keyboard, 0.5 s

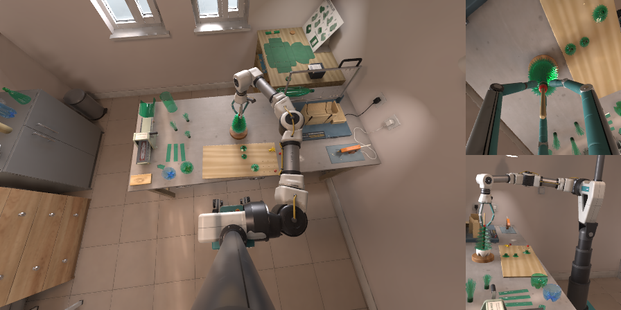R 46 908 669, 0 100 0, -81 0 -58, 30, tips 0 -21 199, 19 10 199, -19 11 200. Base. Camera 1155, 0 93 37, 100 0 0

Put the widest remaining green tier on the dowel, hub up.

> d18 s80
